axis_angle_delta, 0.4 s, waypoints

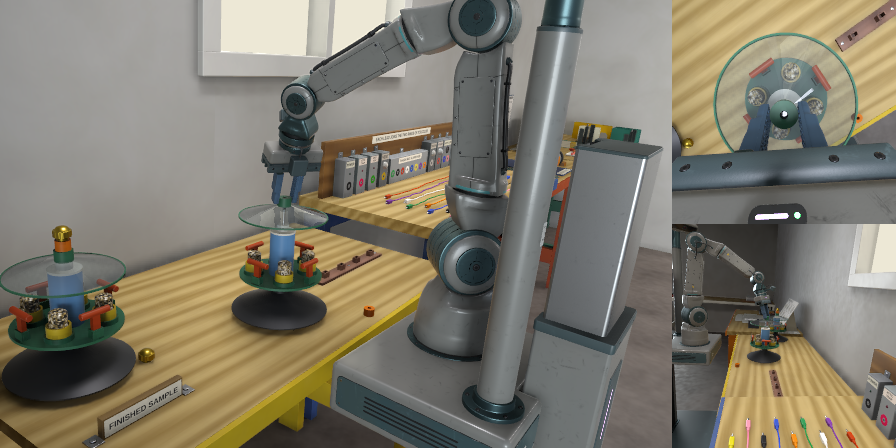R 465 14 269, 29 -15 -94, -45 -89 0, 29. Base. Camera -296 884 570, 56 -78 -29, -80 -60 7

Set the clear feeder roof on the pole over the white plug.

position: 0.0 0.0 -3.3; rotation: -0.03 -1.00 0.03 0.7; gripper: 2.1
base: 0.0 0.0 0.0
